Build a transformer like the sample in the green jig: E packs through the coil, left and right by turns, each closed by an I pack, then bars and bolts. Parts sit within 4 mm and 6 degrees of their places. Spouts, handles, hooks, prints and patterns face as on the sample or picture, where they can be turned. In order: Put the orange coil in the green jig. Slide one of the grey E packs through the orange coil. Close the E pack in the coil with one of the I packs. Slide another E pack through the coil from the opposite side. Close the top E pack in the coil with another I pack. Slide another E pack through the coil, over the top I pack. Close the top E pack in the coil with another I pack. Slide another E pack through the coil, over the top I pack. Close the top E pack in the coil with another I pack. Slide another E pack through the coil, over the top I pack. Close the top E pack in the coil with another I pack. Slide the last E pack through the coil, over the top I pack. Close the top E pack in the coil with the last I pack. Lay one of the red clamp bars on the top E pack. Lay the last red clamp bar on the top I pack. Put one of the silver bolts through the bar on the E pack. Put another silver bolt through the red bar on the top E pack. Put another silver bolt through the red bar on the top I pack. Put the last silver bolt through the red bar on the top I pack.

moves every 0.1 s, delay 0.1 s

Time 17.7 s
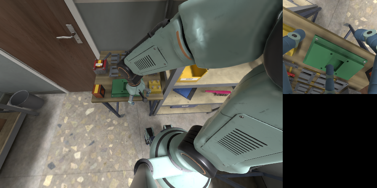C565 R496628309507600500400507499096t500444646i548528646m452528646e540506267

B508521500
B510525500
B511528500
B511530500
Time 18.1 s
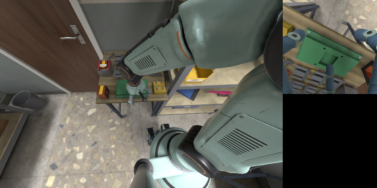C565 R496628309507600500400507499096t500444646i548528646m452528646e540506267

B512533500
B514535500
B514537500
B514537499
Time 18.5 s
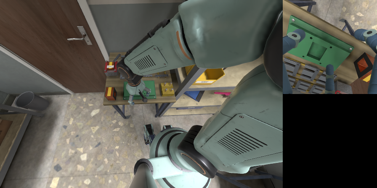C565 R496628309507600500400507499096t500444646i548528646m452528646e540506267

B515538499
B515538500
B514538500
B514537500
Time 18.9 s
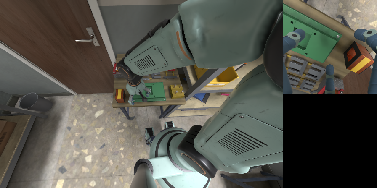C565 R496628308507600500400507499096t500444646i548528646m452528646e540506267

B514535500
B513533500
R501500500 B512530500
B510528500
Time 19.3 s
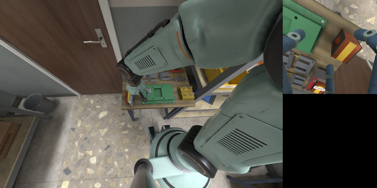C565 R496628308507600500400507499096t500444646i548528646m452528646e540506267

B509525500
B508521500
B507517500
B505513500
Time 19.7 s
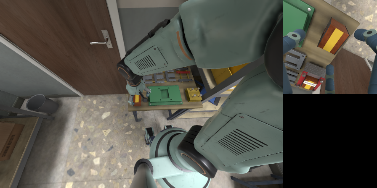C565 R497628308507600500400507499096t500444646i548528646m452528646e541506267

B503509500
B502505500
hold
hold
